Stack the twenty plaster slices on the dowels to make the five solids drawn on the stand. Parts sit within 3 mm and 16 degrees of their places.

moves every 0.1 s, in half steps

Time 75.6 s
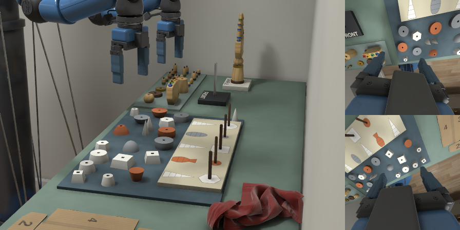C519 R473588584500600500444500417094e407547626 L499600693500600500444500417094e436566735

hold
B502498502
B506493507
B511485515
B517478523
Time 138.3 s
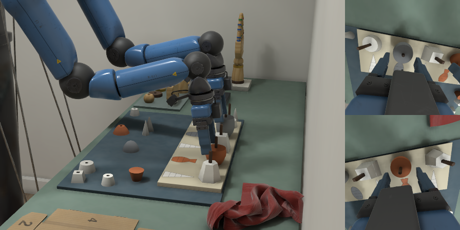C519 R524639591517598496478500403073e435593594 L537634642517599496477500403069e457592679

R406492498498500494500 L423498487500512500494
R396492492498500494500 L412502477500518500500
R393490487498502494500 L407504469500520500500
R393492485497502492494 L407506464500522500500
R393492485497500492500 L408506463501522502500
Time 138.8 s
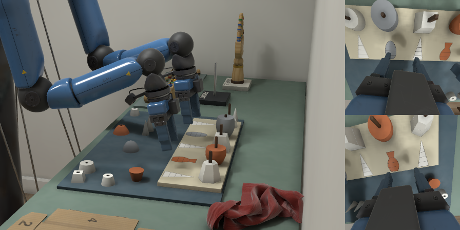C519 R496636589524597494477500403061e406602594 L514634635517598493461500408063e441599683

R393492485497500492494 L408506463501522502500
R393494485498500494500 L408506463498522501500
R393496485498500494500 L408508463498522501500
R393496485497500492500 L409508465500522500500
R396496485497500492500 L415506466500522500500
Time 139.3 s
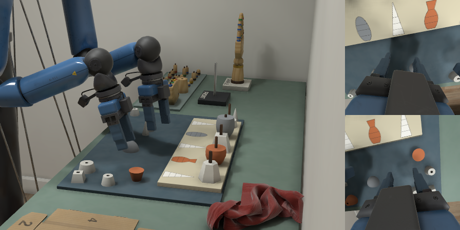C519 R470634585531595493477500403055e372601596 L491636626515598490445500417063e428602687

R403498488498500494500 L422504471499518503500
R418502490498500494500 L436504477499514503500
R435502494 L451506482500512500500
R456502494499500498500 L468504490500510500500
R475502497499500498500 L481502493
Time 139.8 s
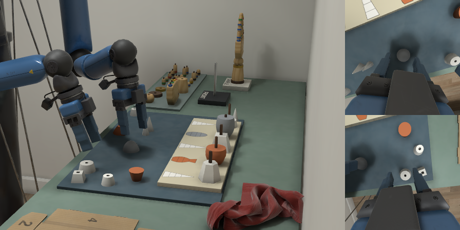C519 R447634582536593492477500403055e348591604 L473637619513598489433501426063e423603690

R488502500 L492500495
L497500499
R500500500
hold
hold
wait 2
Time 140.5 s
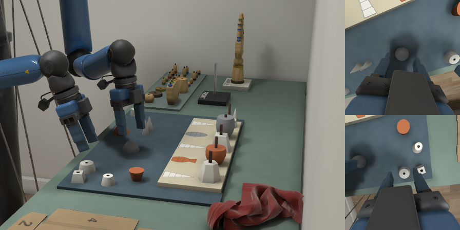C519 R445634582536593491477500403055e346589605 L471637619513598488432500427063e423603690

R500510500 L500510500
R499524498 L499524498
R499536498 L497538499
R500544500 L498544501
R500544500 L498544501
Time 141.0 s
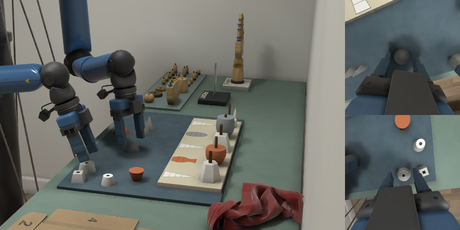C519 R445643582536593491477500403055e346589606 L471646619513598488432500427063e422603692

R500538500500500500494 L500536500500502500494
R500526500 L500524500
R500514500 L500514500
L500506500
R500500500500500500494 L500500500500498500494
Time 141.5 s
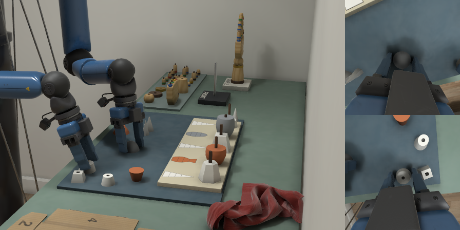C519 R445648582536593491477500403043e346589606 L471651619513599488431500427051e421603693

hold
R500500500500500500494 L500500500500500500497
hold
R500500500500500500494 L500500500
hold
R500500500500500500494
hold
R500498500
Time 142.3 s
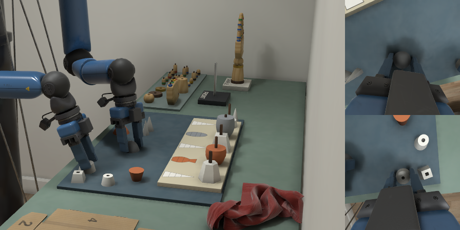C519 R445648582536593491477500403039e346589606 L471651619513599488432500427049e421603693

R500490500 L503500501500498500500
R503480505 L505500504500496500500
R520470516 L509500511500492500500
R538464530500496500500 L513500518500490500500
R558462546500492500500 L523500526500486500500
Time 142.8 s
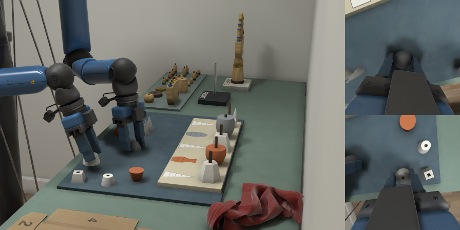C519 R449642585537593492478500402039e348591600 L473651621513599489436500424050e421603693

R572466558500486500500 L532500536500484500500
R581468565500484500500 L544500550500486500500
R585472567500484500500 L551500562500486500500
R584474570500482500500 L557500571500486500500
R584476570502482499500 L557500575502486499500
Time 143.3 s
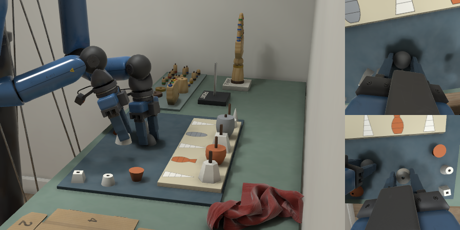C519 R471634603537593496492499400039e373601590 L485651635514599490447499415050e420603697

R583478568502484499500 L554500577502484499500
R585480567500484500500 L550500579500482500500
R585482567500482500500 L548500581499482498500
R584482570503482501500 L548500583501482497500
R584484570502482499500 L544500585502482499500
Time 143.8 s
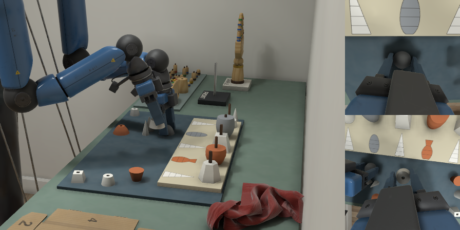C519 R494629622537593503509500400039e401603597 L499651657516598492461499408050e419603698

R584484570500484500500 L541500588502482499500
R583486568500484500500 L538500587502484499500
R585486567502482499500 L536500586502484499500
R586488569502482499500 L530500585502484499500
R584490570500484500500 L527500580503486501500
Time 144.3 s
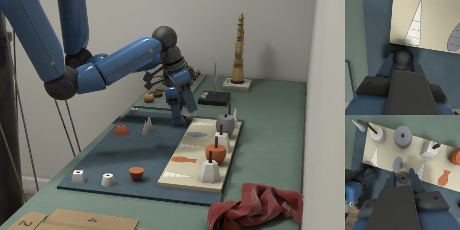C519 R518625641536593509525500403039e426596607 L509651681517598495476499403050e421603699

R583490568499484498500 L522500572503488501500
R585492567501484497500 L518500562500490500500
R585494567502484499500 L512500549500492500500
R581496565502484499500 L509500537502494499500
R567498554502486499500 L506500525
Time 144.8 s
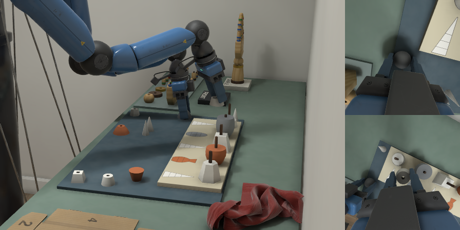C519 R541624659534593514539500408039e448580619 L514651697517598497485499401050e424603699

R554500544500488500500 L505498516
R537500529500492500500
R522500517 L501500502500498500500
R509502506501498497500
hold
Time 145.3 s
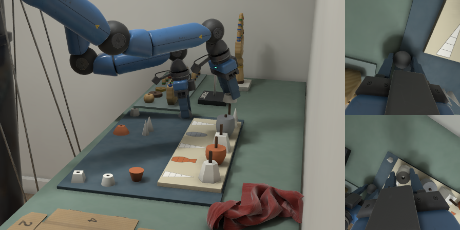C519 R550624667533593517545500411039e458569624 L514651699517598497486500401050e425603699

hold
hold
R500500500
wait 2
R500504500 L500500500494502502510
R500508500 L500500500487506501500
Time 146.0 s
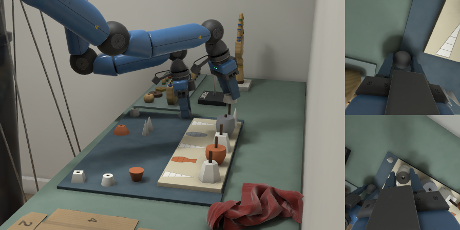C519 R550624667534593517545500411039e458569624 L514651699517598495486498401050e425603699

R503512501 L500500500479508504500
R503518501 L501502502471510506500
R500530500 L501502502474510504500
R500542500 L501500502483506503494
R500548500 L500498500491504501500
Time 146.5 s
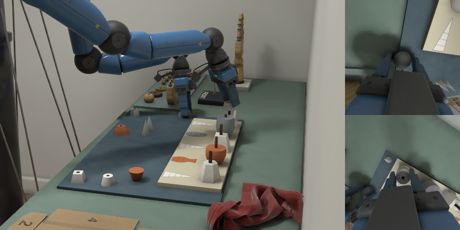C519 R550632667534593517545500411039e458569624 L514651699512596474478477405060e429603701

R500546500
R500536500 L499500498500500500500
R499520498501500502516 L500500500501500502494
R500506500
L500500500500500500494
